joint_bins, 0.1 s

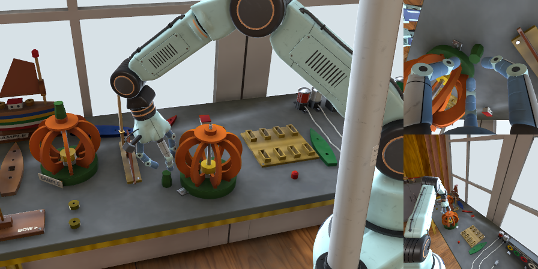R joints -36 43 82 -11 66 46, 414 287 80, -17 -25 -95, 99 -8 -15, 40, tips 0 -28 147, 24 14 147, -24 14 147. Torso joints 278. Base. Camera -351 691 737, 69 -47 -55, -55 -84 3

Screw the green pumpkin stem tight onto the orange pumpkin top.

128 128 128 128 128 128 73 128 128 128 128 128 128 128 128 128 128 128 128 128
